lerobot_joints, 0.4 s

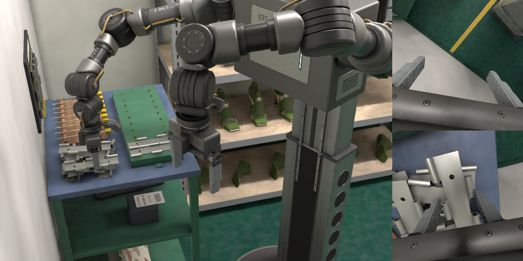R joints 67 53 -98 78 -62 -8 142, 488 -466 51, 0 0 -100, 47 88 0, 60. L joints 121 14 -123 79 -72 34 151, 600 186 415, 0 0 -100, 0 100 0, 110. Torso joints 883. Base. Camera 1184 882 1105, -54 -64 -54, -75 66 -2
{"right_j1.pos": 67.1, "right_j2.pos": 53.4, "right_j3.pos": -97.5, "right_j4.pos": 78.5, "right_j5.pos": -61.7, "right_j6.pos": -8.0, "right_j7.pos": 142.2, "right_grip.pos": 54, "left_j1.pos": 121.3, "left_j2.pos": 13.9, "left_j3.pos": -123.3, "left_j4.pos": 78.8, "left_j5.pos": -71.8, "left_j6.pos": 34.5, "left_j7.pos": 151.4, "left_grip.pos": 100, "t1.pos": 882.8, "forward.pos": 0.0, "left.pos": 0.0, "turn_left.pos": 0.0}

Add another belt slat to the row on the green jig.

{"right_j1.pos": 69.1, "right_j2.pos": 54.9, "right_j3.pos": -97.6, "right_j4.pos": 81.9, "right_j5.pos": -63.6, "right_j6.pos": -8.4, "right_j7.pos": 142.9, "right_grip.pos": 43, "left_j1.pos": 121.4, "left_j2.pos": 14.1, "left_j3.pos": -123.2, "left_j4.pos": 79.1, "left_j5.pos": -71.7, "left_j6.pos": 34.4, "left_j7.pos": 151.5, "left_grip.pos": 100, "t1.pos": 882.9, "forward.pos": 0.0, "left.pos": 0.0, "turn_left.pos": 0.0}
